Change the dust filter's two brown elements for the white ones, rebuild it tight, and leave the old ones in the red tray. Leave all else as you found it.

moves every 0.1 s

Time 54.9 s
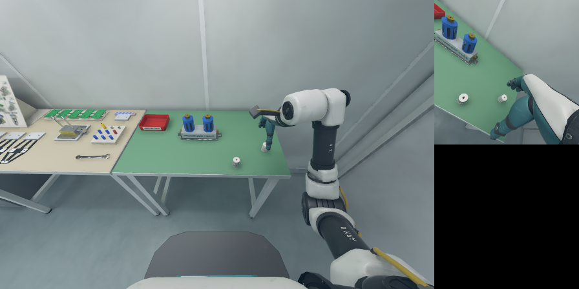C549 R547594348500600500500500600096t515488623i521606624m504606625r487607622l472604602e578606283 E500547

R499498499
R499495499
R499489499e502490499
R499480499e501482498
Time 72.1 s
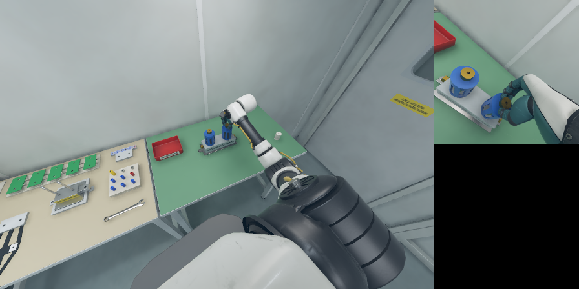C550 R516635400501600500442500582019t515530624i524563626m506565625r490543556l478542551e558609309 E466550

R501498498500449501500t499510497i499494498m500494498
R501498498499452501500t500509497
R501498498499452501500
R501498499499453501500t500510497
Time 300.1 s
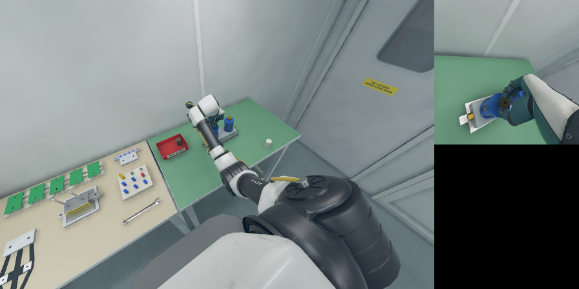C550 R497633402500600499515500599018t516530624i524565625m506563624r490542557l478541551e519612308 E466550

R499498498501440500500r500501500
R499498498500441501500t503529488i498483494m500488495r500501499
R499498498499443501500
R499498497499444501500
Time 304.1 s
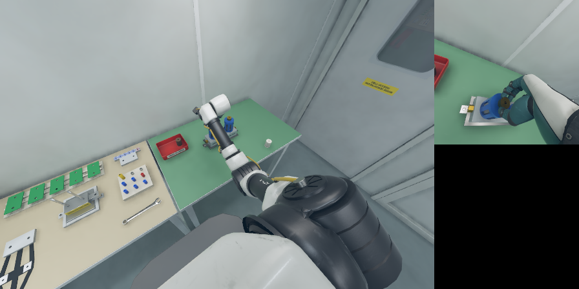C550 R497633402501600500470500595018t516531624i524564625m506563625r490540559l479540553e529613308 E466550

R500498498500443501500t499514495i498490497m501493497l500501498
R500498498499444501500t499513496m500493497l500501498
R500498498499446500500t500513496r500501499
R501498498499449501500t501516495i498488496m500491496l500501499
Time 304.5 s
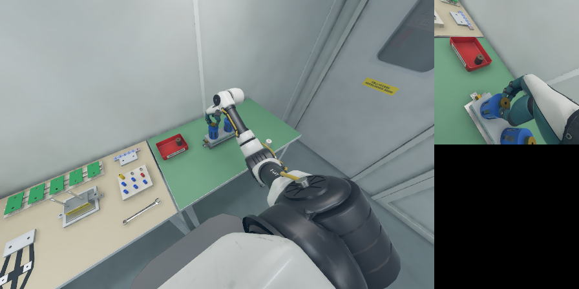C550 R496633401501600501411501546019t515530624i524564625m506564625r490541557l478541551e541606317 E466550

R501498498499454501500t502519494i498488496m500490496r499502499
R501497498499459501500t502521493i498487496
R501498498499462500500m500489496
R500497497500471500500t501511497i499493498m500494498
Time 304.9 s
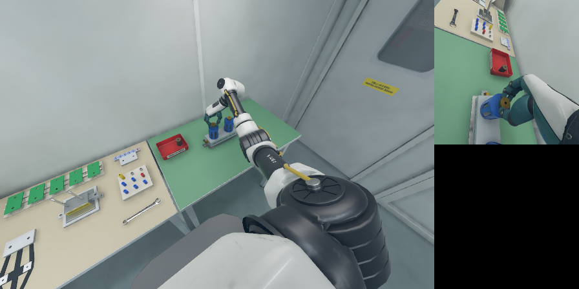C550 R497633402500600500401500489018t515530624i525563625m506564625r490543556l478542551e535592328 E466550

R500497497t500499500i499500500m500499500r501499500
R501498497500506500500t500498500i500502500m500502500
R501498497500523500500t500496500i500504500m500504500
R501498497500534500500t500495500i500506500m500506500r500499502l500499501
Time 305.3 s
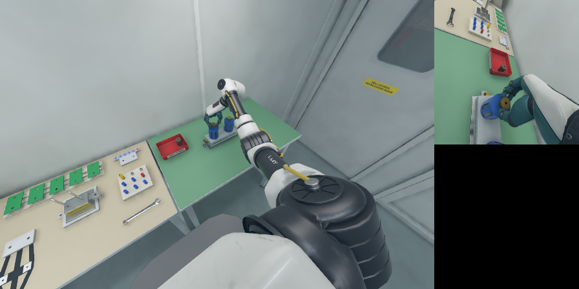C550 R497633401500600500400500504025t515527624i525567625m506567625r491542556l478542551e536593327 E466550

R500498498500540500500i499506500m501505500r499499504l501497503
R499498499500545500500i499503500l500499504
R497499499500549500500m501501500r500499506l500499503
R497499498501553500500m500499500l500501504
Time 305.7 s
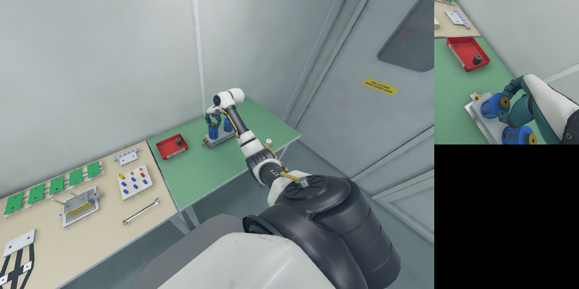C550 R497633401500600499424501565033t514523624i524571625m507571625r490540562l478540555e541606317 E466550

R498498498501557500500r500500504
R499498498501558500500r500500502
R499498499500558500500r500500502l500500501
R499499499500559499500
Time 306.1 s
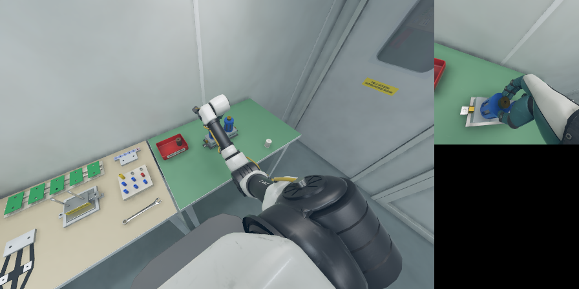C550 R497633402499600500496500600032t515523624i524571625m506570625r490540565l478540558e529614308 E466550

R499498500500561499500l500499501
R498499499500562499500
R498498499499562499500t500501500i500497500m500498500l501499502
R499498499499556499500t500504500i500495500m500495500
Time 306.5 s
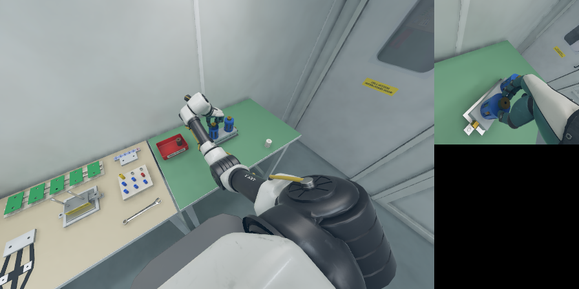C550 R497633402499600500574501567031t515524624i524569625m506569625r490540566l479539559e510606311 E466550

R500497499500548499500i500495500m500495500
R500497498500542499500t500504500i500495500m500495500
R500497497499530499500t500503500
Rt501512497i499494498m500494497r500500499l500500499
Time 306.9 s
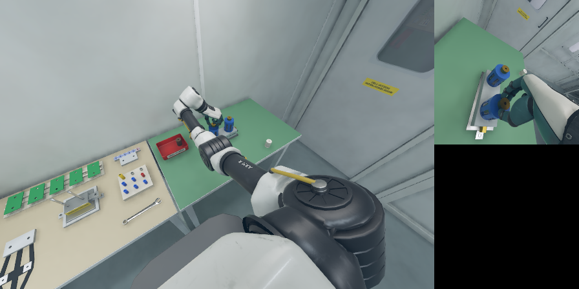C550 R497633402500600500597500523022t514527624i524564626m506565626r490540566l479539560e501591320 E466550

R500498497500503500500t504530488i498485494m499485492r500500497l500500497
Rt505538482i497481492m499481490
R500497498t504533486i497483494m499484493r500500497l501500497
Rt505536483i497481492m499483492r500500497l501501497
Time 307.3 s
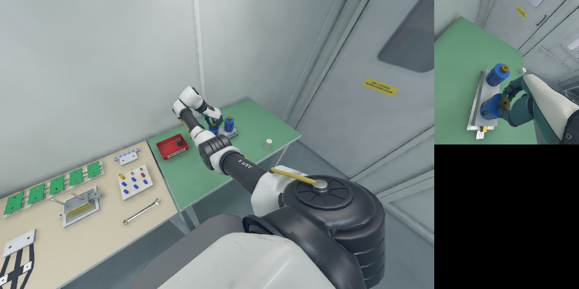C550 R497633401500600500598500522018t515530623i524563625m506563624r490540562l479539556e501590320 E466550

Rr500500497
Rt504531486i497483493m500486493r500500497l500500498
R500497499500499500500t503527489i496486495m501489495r500500497l500500498
R500497499500493500500t502522491i496489496m501491496l500500498
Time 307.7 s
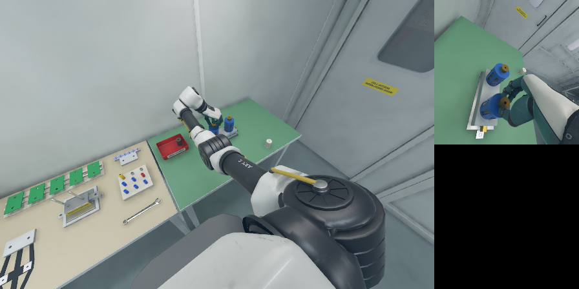C550 R497633402500600500597500523017t515530623i525563625m505562624r491540559l479540553e501590320 E466550

R500497499500479500500t502519493i497490497m501493497r500501498l500501498
R500497498500467500500t501517495
R500497498500460500500l500501499
R500497498501451500500t501519494i498488496r499501499l500501499
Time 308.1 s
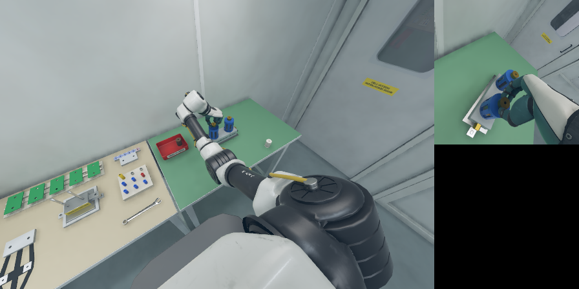C550 R497633401500600499575501566018t515530624i524564625m506562624r491541557l479541552e506602313 E466550

R500497498501443500500t501520493
R500497498500440500500r499501499
R500497498500439500500t501521493i497487496r500502499
R500497498500439500500t501522492i497486495m500490496
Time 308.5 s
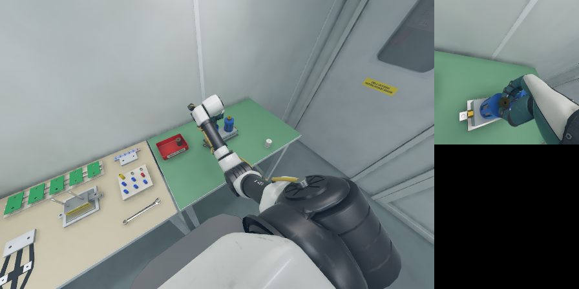C550 R497633401500600500498500600018t515531623i524564625m506563625r490542556l478542551e523613307 E466550

R499497498500442500500t501523491
R499497498500443501500t501522492
R500497498500444501500t501521492
R500497498499446501500
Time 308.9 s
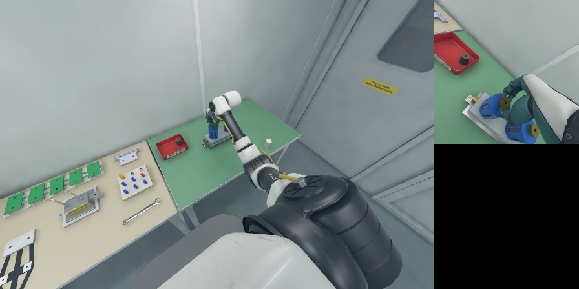C550 R496633401501600501426500568018t514531623i524564625m505563625r490543556l478542551e539609313 E466550

R500497497499448501500
R500497497499450501500
R500497497499456501500
R500497498499461500500
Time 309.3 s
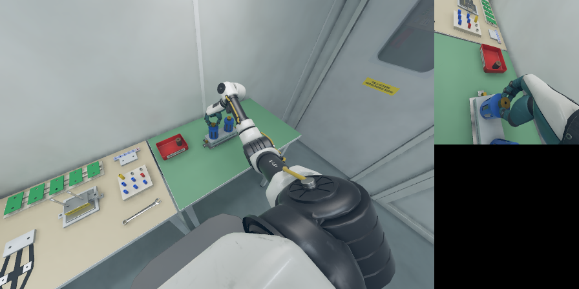C550 R497633401500600500400500507018t514531623i524564625m505563625r490543556l478542551e538598324 E466550

R500497497500467500500t502515495i498491497m500493497
R500497497500480500500t500504499i499497499m500498499
R500497497500497500500t500499500i500501500m500501500
R501497497500517500500t500497500i500504500m500504500
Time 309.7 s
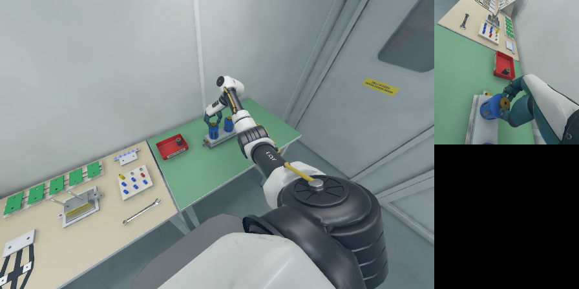C550 R497633401500600500401500487021t514528624i524565625m505564625r490543556l478542551e533589330 E466550

R501497497500531500500t500496500i500505500m500505500
R500498497500538500500
R499498498500543500500i500501500m500502500
R498499499500547500500
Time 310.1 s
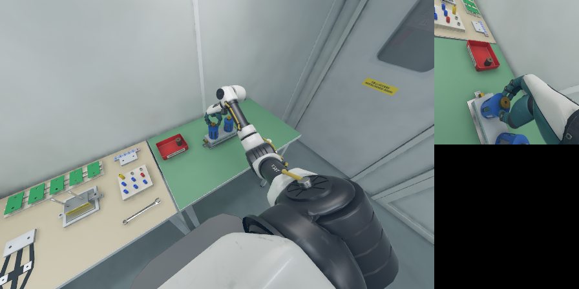C550 R497633401501600500410500543029t513525624i524569625m505569625r490543556l478542551e541602321 E466550

R498499499500552500500
R498499498500555500500
R499499498500558500500t501499500i500501500m501501500r500498503l501498503
R499498499501559500500r500498506l501498506
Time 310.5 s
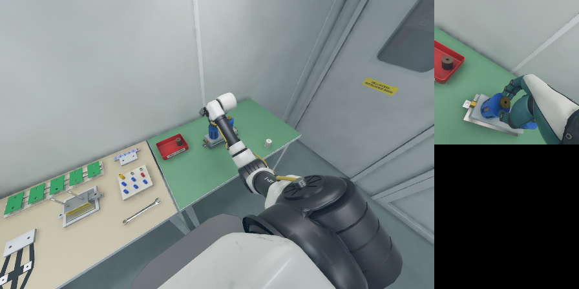C550 R497633401499600499467500595030t514525624i524569625m506569625r490541558l479540553e535612310 E466550

R499498499501560499500r500499504
R499499499500560499500t501499501r500500502l500499502
R499499499499561499500r500500502l500500502
R499498499499562499500
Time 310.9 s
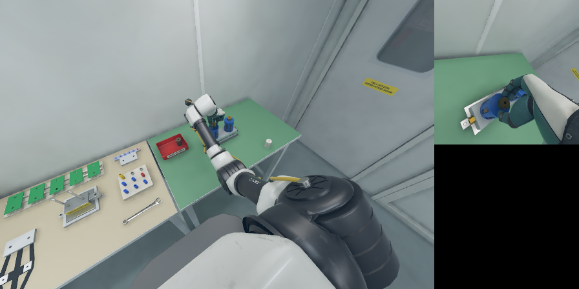C550 R497633402499600500551501586031t515523624i524570625m506570625r490541562l479539557e516611308 E466550

R499498499500559499500t500505500i500496500m500496500r500499505l500500503
R499498499500550498500
R500497498499543499500t500505500i500496500m500496500
R500497498499535499500t500499500i500496500m500496500
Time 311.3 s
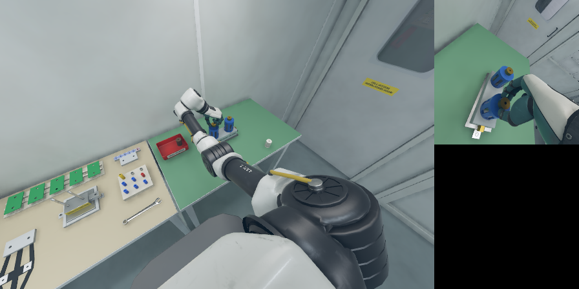C550 R497633402499600500595500533023t515527625i524565625m506566625r490540566l478539560e503596317 E466550

R500497498500518499500t501510497i499497499m500497499r500500499
R500498498500499500500t503530489i498488496m500488495r500500497l500500498
R500498497500479500500t506545476i497480491m499480489l501500497
R500497498500465500500t507546474i497477490m499478488r500500497
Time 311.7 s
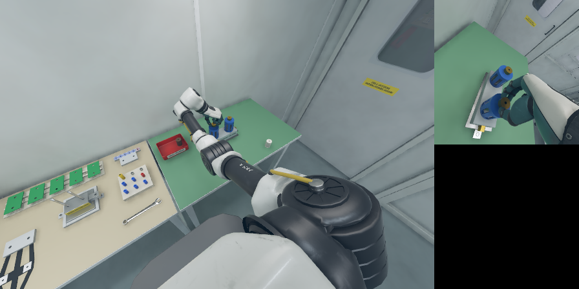C550 R497633401500600500591500542017t516531623i525563624m506564624r490540564l479539557e503594318 E466550

R501497498500456500500t506544475m499477488r500500497l501501497
R501497499500448500500t505541478i494479492m498478489r500500497
R501497499500441500500t506538481i493484494m498481491r500500497l500500498
R501497499501439500500t505530487i494486496m503487495r500500497l500500498
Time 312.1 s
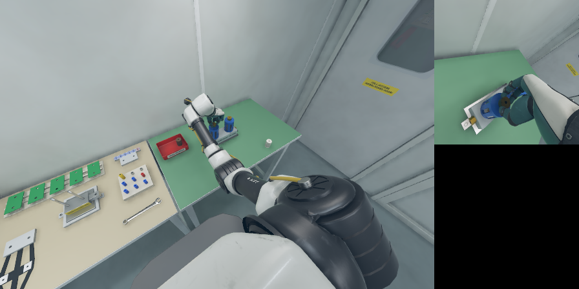C550 R497633402500600499537501593015t515533623i525564625m503562624r490540560l479540554e514609309 E466550

R501497499501439500500t503523491i497488496m504492496l500500498
R500498499501440500500t501516495i497490497m502493497r500501497l500501498
R500499499500441501500t499508498i497493498m502496498l500501498
R499498499500443501500t499505499i497495498m502498499
